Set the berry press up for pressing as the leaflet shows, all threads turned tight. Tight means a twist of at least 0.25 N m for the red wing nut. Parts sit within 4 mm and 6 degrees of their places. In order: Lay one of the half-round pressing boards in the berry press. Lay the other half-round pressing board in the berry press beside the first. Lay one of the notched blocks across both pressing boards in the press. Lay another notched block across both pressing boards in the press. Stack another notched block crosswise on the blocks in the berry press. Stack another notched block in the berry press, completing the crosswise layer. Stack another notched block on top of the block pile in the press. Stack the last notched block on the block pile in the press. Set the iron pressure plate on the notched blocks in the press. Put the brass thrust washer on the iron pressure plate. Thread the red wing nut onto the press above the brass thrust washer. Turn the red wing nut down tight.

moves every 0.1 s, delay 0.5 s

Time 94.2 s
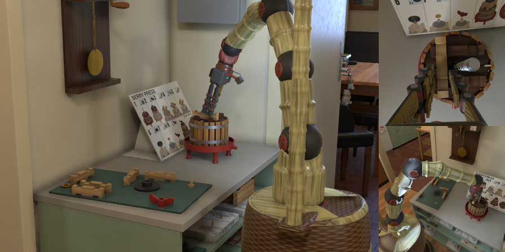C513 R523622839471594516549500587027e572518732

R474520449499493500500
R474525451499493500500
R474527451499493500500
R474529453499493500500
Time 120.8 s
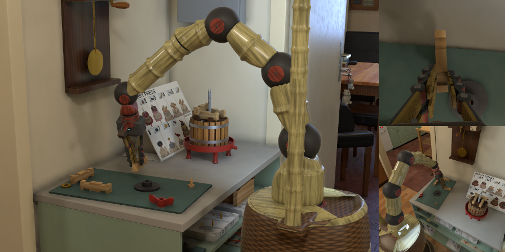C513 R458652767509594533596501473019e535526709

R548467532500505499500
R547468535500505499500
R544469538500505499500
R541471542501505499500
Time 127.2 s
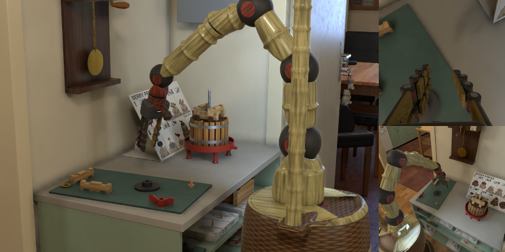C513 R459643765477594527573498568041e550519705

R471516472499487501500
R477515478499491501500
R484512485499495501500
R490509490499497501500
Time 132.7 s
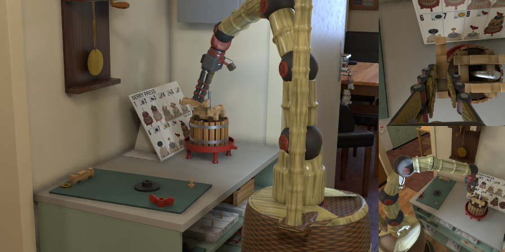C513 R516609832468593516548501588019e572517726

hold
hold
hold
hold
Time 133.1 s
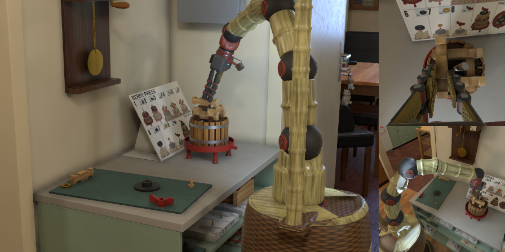C513 R523611839469594517549500587019e573518730

R500498498
R500498497
hold
hold
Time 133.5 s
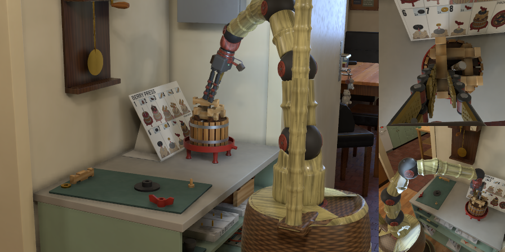C513 R523611839469594517549500587019e573518730

hold
R500500500
R500501500499499501500
R500503499
R501504499
R501505498
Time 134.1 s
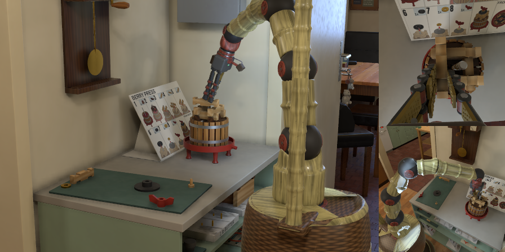C513 R522611838469594517549500587019e573518729

R500505498
R500505498
R500504499
hold
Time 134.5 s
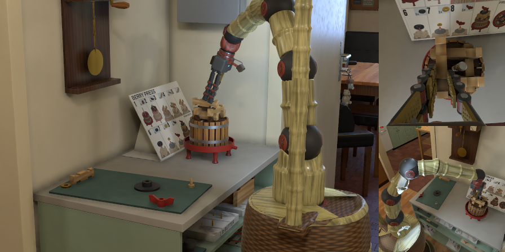C513 R522612839469594516548501588019e573519731

hold
R501498499500500500510
R501497499500500500507
hold
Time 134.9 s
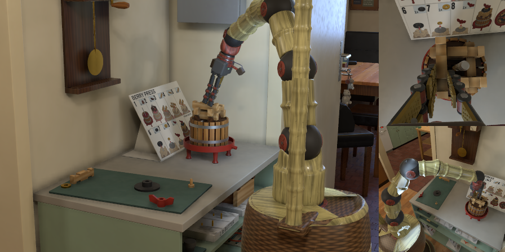C513 R522616839469594516548501588019e573519731

R500497498
hold
hold
Re499496503
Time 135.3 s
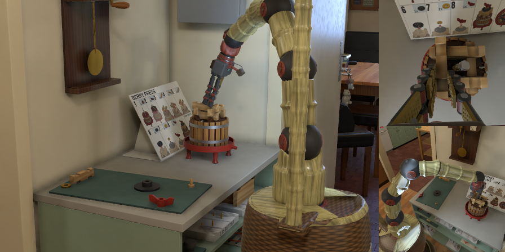C513 R522616839468594516548501588019e573520732

R501497498
R504489497
R504479493
R491479482501504500500
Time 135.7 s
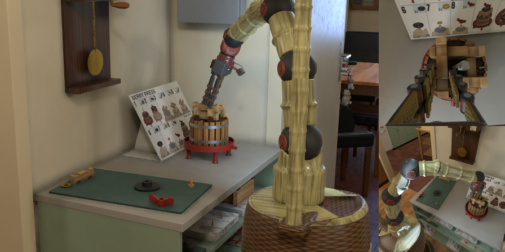C513 R522615839468594516548501588027e573519731

R474486470501507500514
R460492462500510500500
R454494459500512500500
R452496459500514500500
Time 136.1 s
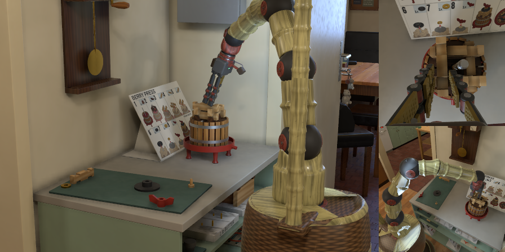C513 R523612838468594516548501588027e574518730

R452496461500515500500
R451496462499516501500
R450497463499516501500
R449497464500517501500
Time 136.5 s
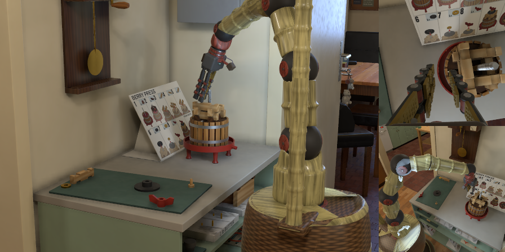C513 R508608823471593521560500580028e571513717

R448498465500518501500
R448498466500518501500
R448499468499519501500
R448500468499519501500
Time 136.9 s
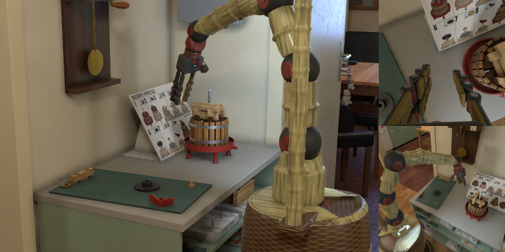C513 R487607807477593527577500563041e566512710

R447501469500519501500
R447502469500519501500
R448504469500519501500
R448508470500519501500
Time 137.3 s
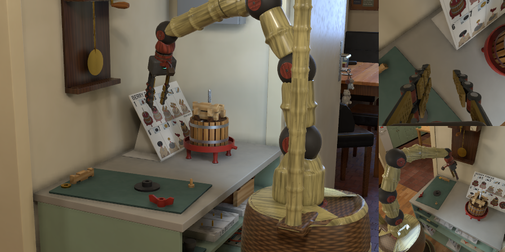C513 R464607792486593533592500540041e555514708

R448511472500519501500
R450517474500518501500
R453525476500517501500
R458535479500517501500
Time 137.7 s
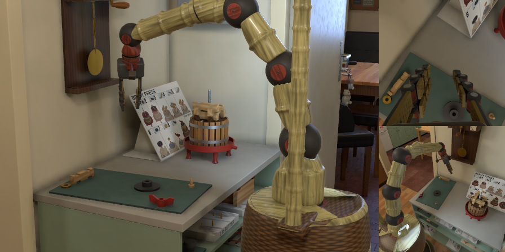C513 R441608779496593536599499512041e537522709

R463543484500516501500
R465546487500515501500
R467547488500514501500
R475546490500512501500
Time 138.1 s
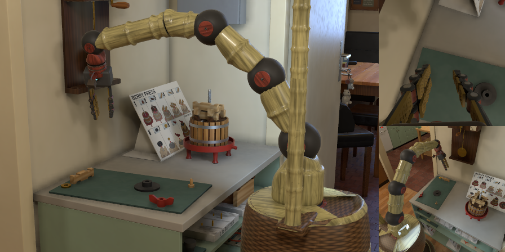C513 R419616767506593536599500484041e514537708

R483544491500509501500
R491536494500507501500
R497530496500505501500
R500522498500503501500
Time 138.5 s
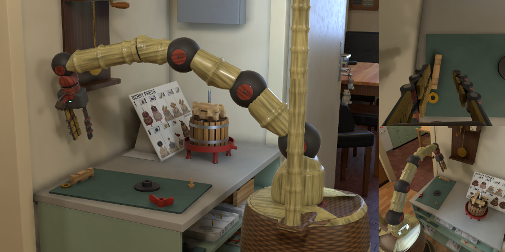C513 R402635760515593534592499462041e494560709

R501516498
R501508499
R502502500
hold
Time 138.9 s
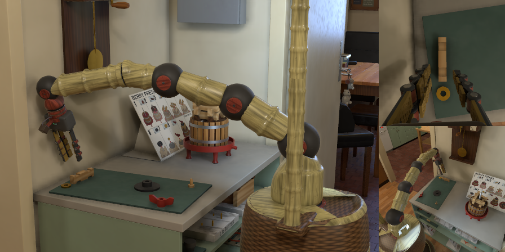C513 R397653756519593532587500451041e486575709

hold
hold
hold
R503498501
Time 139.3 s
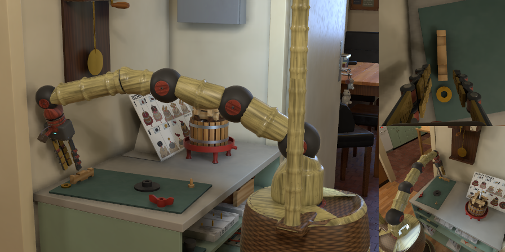C513 R396657756519593532587500450041e485577709

R504498501
hold
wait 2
R503504502500501500500
R505511504
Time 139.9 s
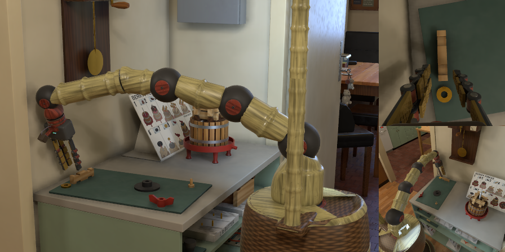C513 R397657756518593532587500450041e486576709

R506516506
R505515506500500500460
R505511505
R504508503
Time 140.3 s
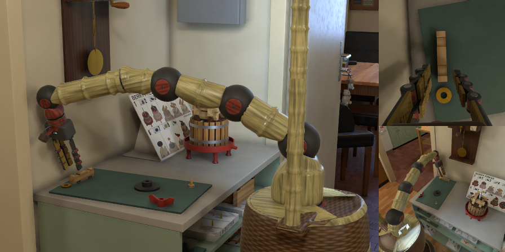C513 R397658756519593532586500450041e486577709

R503503502
hold
hold
hold
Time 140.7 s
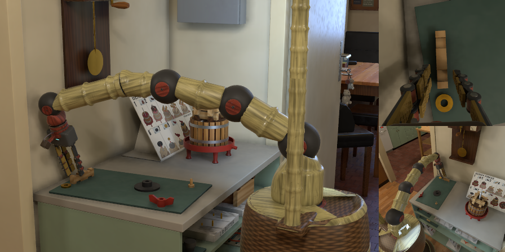C513 R398665759519593532586499449040e485579710

hold
hold
R502492500
R502486500
